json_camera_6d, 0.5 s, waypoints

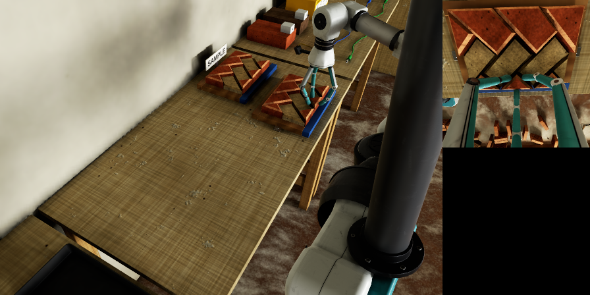R 323 -166 1231, 2 73 68, 88 -33 33, 32, tips 0 -20 199, 19 11 200, -21 13 201. Base. Camera 774, 0 -73 -69
{"arm": {"position": [0.323, -0.166, 1.231], "rotation": [-0.466, -0.597, 0.653, 0.885, -0.332, 0.327], "gripper": 0.032, "thumb": [0.000, -0.020, 0.199], "index": [0.019, 0.011, 0.200], "middle": [-0.021, 0.013, 0.201]}, "base": [0.000, 0.000, 0.000]}

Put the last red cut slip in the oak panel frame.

{"arm": {"position": [0.323, -0.167, 1.231], "rotation": [-0.466, -0.596, 0.654, 0.885, -0.334, 0.326], "gripper": 0.051, "thumb": [0.000, -0.034, 0.199], "index": [0.030, 0.018, 0.199], "middle": [-0.027, 0.015, 0.200]}, "base": [0.000, 0.000, 0.000]}
